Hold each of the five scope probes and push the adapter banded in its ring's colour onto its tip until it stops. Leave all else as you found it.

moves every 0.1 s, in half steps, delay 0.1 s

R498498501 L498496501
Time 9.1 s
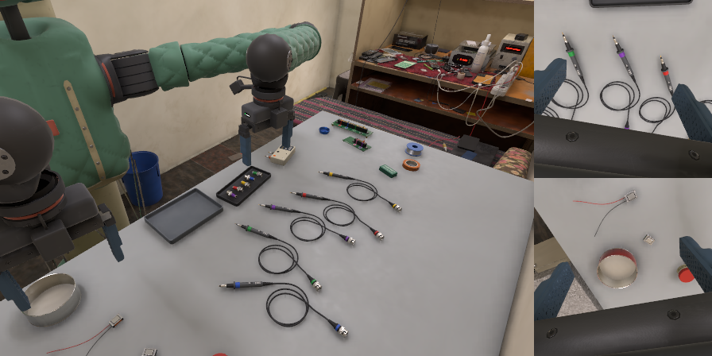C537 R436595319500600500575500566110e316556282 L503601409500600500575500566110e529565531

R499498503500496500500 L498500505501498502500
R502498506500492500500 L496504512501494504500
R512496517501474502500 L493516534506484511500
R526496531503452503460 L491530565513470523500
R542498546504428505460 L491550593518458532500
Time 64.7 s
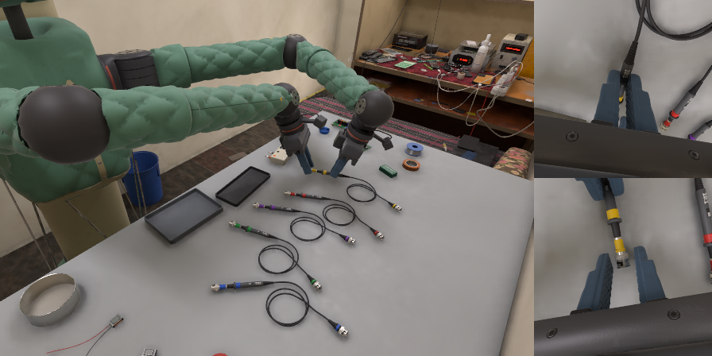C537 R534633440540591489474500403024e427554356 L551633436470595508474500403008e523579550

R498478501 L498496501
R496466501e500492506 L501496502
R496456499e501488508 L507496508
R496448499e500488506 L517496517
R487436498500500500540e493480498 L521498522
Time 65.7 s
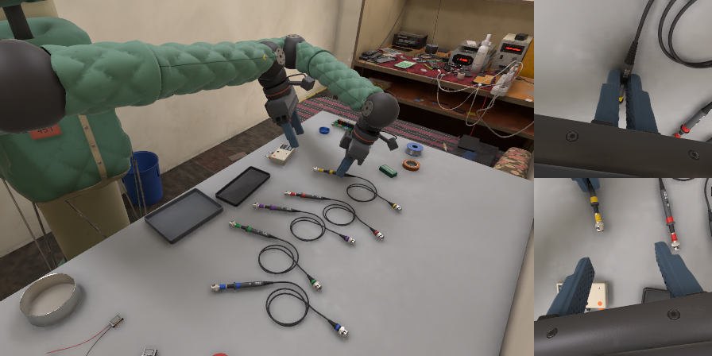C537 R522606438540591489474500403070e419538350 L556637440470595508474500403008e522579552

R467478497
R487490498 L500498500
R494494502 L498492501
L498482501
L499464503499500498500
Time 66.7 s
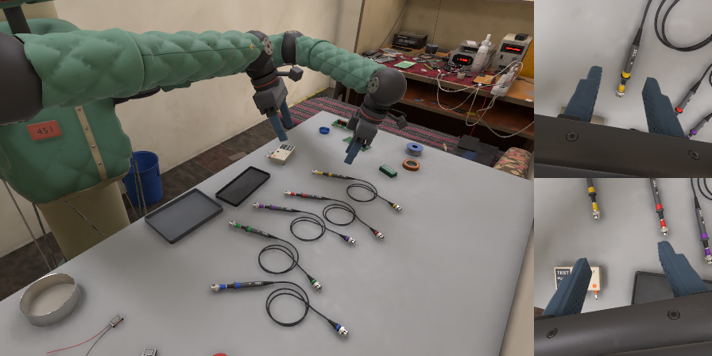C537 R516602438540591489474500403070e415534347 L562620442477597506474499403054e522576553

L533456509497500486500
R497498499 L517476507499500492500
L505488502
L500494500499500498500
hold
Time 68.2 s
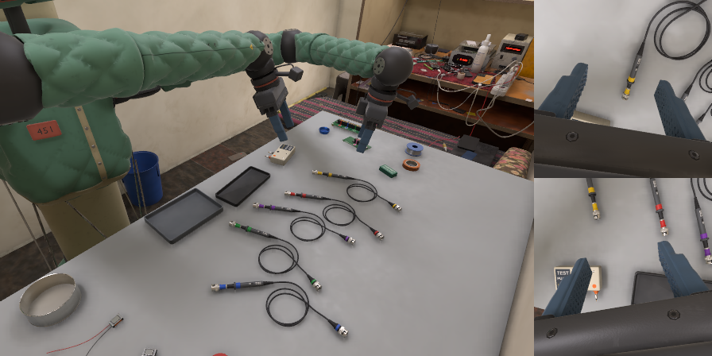C537 R516602438540591489474500403070e414534347 L568613444485599504474500403070e521575554

hold
hold
hold
hold
hold
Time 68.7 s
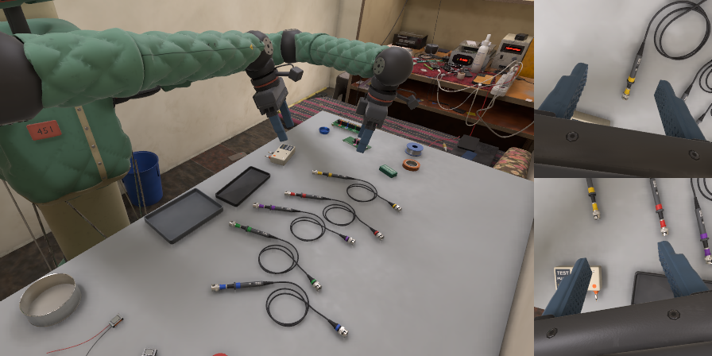C537 R516602438540591489474500403070e414534347 L568613444485599504474500403070e521575554

hold
hold
hold
hold
hold
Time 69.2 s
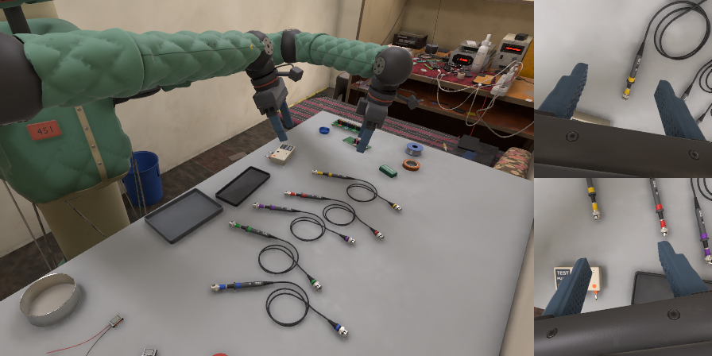C537 R516602438540591489474500403070e414534347 L568613444485599504474500403070e521575554

done
